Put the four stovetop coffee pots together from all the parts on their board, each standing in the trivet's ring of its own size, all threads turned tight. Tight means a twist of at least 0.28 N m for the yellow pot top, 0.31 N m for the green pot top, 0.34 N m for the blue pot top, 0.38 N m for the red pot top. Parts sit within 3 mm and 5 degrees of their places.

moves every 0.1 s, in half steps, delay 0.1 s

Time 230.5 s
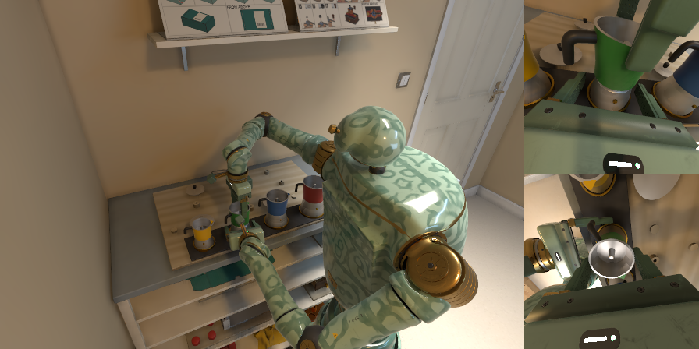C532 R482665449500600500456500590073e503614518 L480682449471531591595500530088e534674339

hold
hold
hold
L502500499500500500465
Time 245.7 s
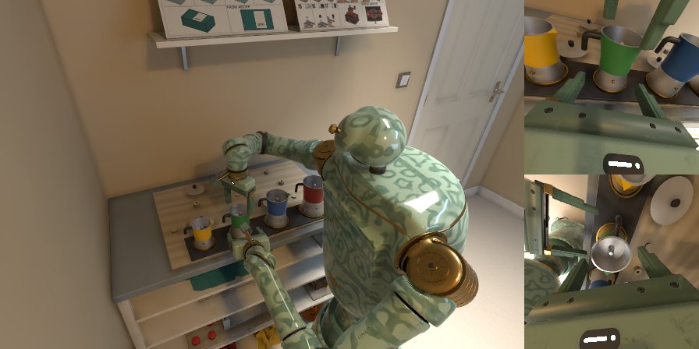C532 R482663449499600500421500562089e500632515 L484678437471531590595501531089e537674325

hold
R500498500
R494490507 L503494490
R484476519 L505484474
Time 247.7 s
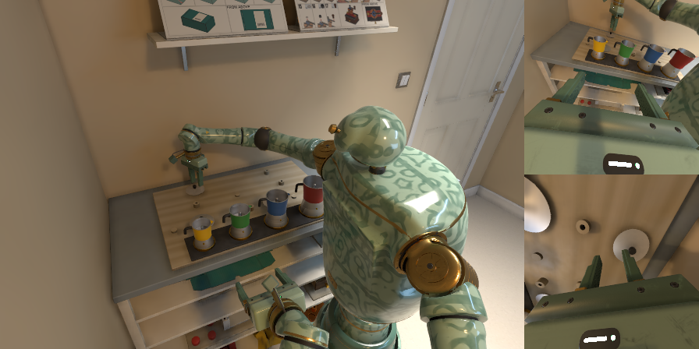C532 R431677510500600499421501561037e503629517 L499646362461531587591500541089e578647273

R475524529 L517464414500498500500
L514470430
R496502501 L508480454501498502500
L503490480
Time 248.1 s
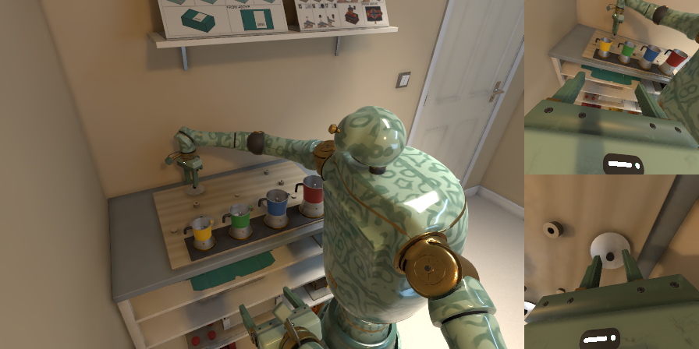C532 R425683517500600500421500561037e498630512 L503639344459531586590500543089e591637269

hold
hold
hold
hold
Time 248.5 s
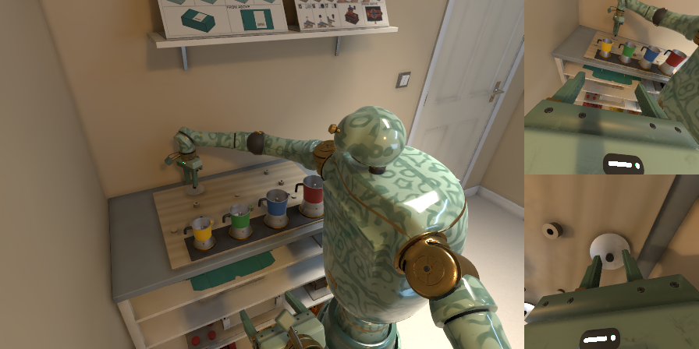C532 R425683517500600500421500561037e497631512 L504638341459531586590501543089e593636269

hold
R504498499
hold
L502498499
hold
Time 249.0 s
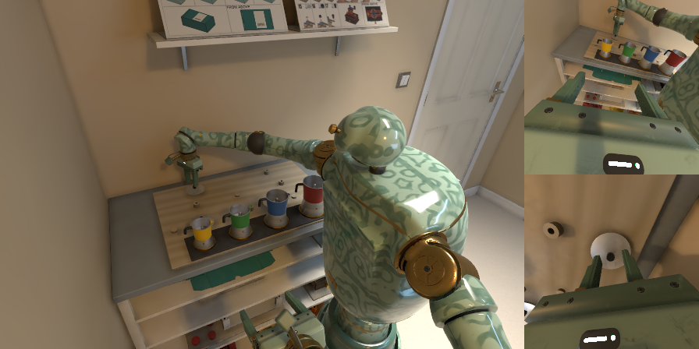C532 R426683516500600500421500561037e498631512 L504638341459531586590501543089e593636269

hold
R507502502
R513506506
R510512505
R505518502
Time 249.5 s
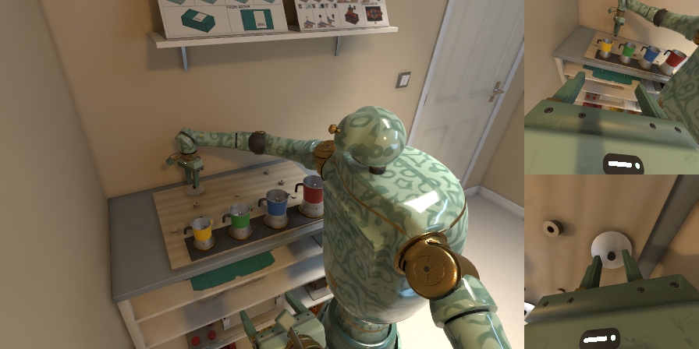C532 R427684517500600500421500561037e499631513 L504638341459531586590501543089e593635269

R500520500
R500516500
R500508500
R500502500
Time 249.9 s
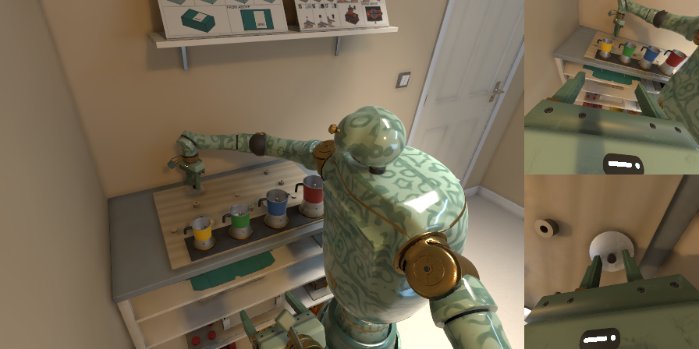C532 R427688517500600500421500561037e500633514 L504638341459531586590501543089e593635269

hold
hold
R502500499500500500463
hold
R501498502
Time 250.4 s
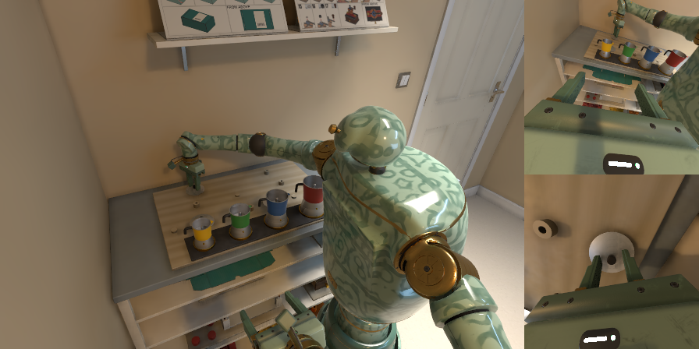C532 R427688517500600500421500561035e500633513 L504638341459531586590501543089e593635269

hold
hold
hold
R506474493
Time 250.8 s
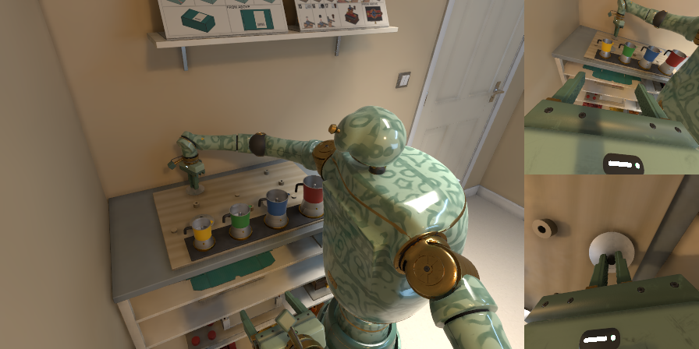C532 R427688517500600500421500561014e500633513 L504638341459531586590501543089e593635269

R513446484
R529430470
R545428451
R557436436
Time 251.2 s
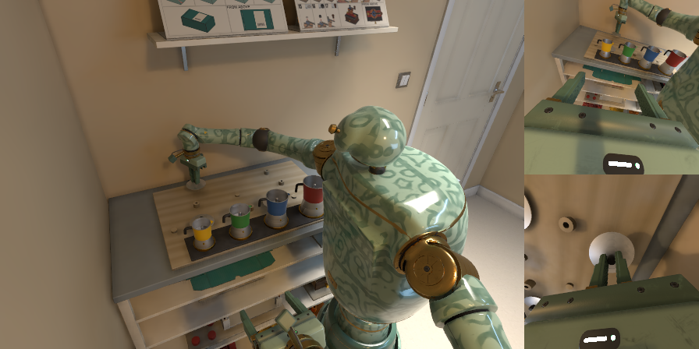C532 R431677512499600501421499561014e503630517 L504638341459531586590501543089e593635269

R564444426
R567450423
R568456420
R571462417
